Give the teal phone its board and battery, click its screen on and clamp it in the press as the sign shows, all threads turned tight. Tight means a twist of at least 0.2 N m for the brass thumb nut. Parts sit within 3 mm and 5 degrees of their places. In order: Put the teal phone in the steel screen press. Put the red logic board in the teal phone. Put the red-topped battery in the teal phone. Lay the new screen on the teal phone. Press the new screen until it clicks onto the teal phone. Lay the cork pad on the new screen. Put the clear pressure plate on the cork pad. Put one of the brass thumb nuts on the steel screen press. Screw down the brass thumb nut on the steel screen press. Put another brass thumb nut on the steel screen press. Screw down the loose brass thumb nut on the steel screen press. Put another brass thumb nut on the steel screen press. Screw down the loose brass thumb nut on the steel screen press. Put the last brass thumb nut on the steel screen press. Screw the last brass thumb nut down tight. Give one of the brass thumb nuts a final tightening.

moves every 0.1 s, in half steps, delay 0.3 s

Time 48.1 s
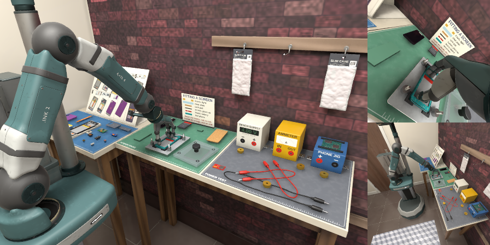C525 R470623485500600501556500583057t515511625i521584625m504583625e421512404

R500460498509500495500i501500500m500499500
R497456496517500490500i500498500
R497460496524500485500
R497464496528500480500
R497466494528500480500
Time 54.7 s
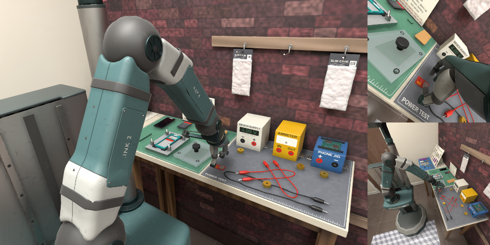C525 R524625440500600498555502583024t516519606i516574608m506544574e476511362

B503500500
B512500500
B522500500
B524500500
B514500500
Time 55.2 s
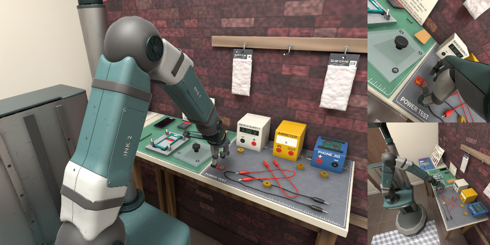C525 R525625440500600498555502583025t516519606i516574608m506544574e476511362

hold
hold
hold
hold
hold
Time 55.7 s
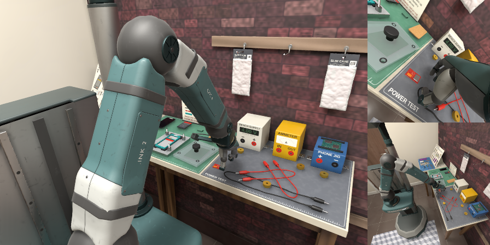C525 R530625436500600498555502583025t516519606i516574608m506544574e483511357

R487500508500496500500
R472500520500492502500
R467500525500492502500
R474502520500492502500
R485502510
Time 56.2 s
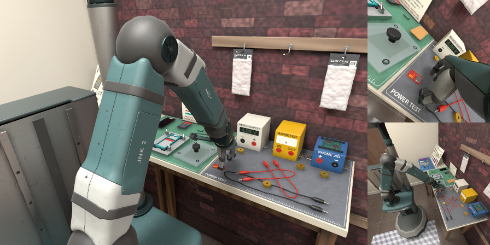C525 R528625437500600498554502584025t516519606i516574608m506544574e482511357

hold
hold
hold
R503516496
R503532496
R504536497
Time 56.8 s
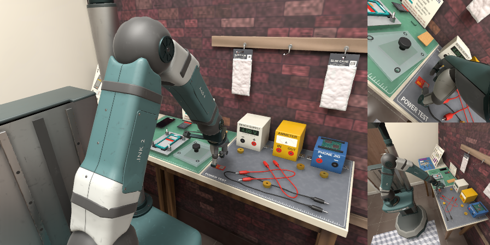C525 R523625441499600498550502586025t516519606i516574608m506544574e481512359

R504528497502500500500
R503518496
R503510496
R504506497
hold
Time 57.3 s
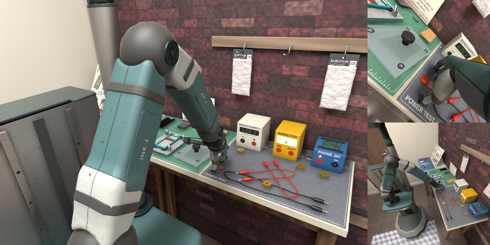C525 R523632440499600498550502586025t516519606i516574608m506544574e483514363

hold
Rt501505500i501496501
hold
Ri500496501
Ri500495500
Rt500502500
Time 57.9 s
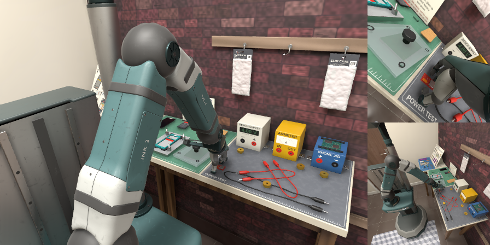C525 R523632441500600499551501586023t516520606i517573607m506544574e483514363

Rt500502500i500495500
Rt500503500i500496501
Rt500503500i500496501
Rt500503500i500496501
Rt501503500i501495500
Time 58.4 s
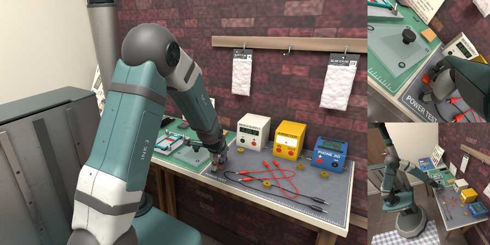C525 R523632441500600499551501586014t517526606i517567607m506544574e483514363

Rt500499500i500499500
Rt500501499i500497499m500500498
Rt500502498i500497498m500500497
Rt501503499i501496499m500500497
Rm500500497
Rt500503499m500500497
Rm500500497
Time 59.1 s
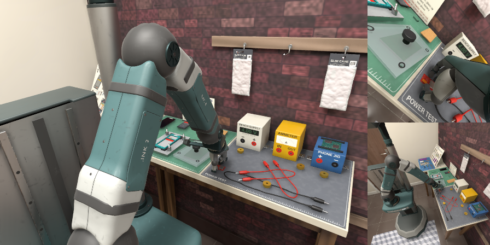C525 R523632441500600499551501586011t517528606i518565607m506544572e483514363

R503504496m500500497
R503496496
R503486496m500500497
R505470495
R508458497
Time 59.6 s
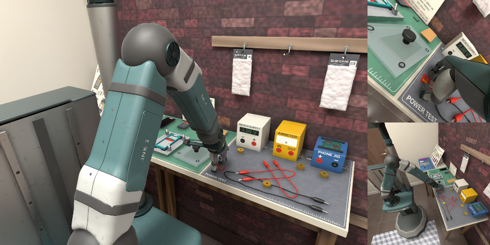C525 R523632441500600499551501586011t517528607i518565608m506544567e483514363

R519448504500502500500
R534444512500504500500
R557460521500506502500
R576482526500508500500
R576498526500508500500
